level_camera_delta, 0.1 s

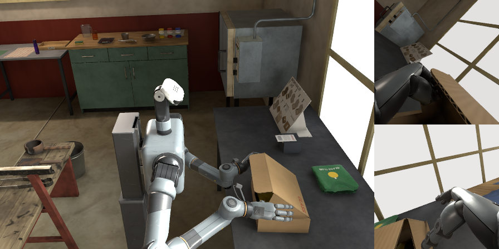R 334 1012 1090, 66 51 55, 74 -29 -61, 96, tips 16 -12 122, 29 104 124, 6 107 125, -18 107 121. L 369 1038 1460, 97 4 -25, -26 17 -95, 0, tips 17 -39 123, 24 -54 125, 6 -53 124, -13 -50 120. Base. Camera 1210, -2 48 87, 100 4 0

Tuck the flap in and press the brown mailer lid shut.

R522489494493489508500t500500500i500502500m500500500r500500500 L501501499500500500500t501480492i498518491m500502499r500501500 B500500500
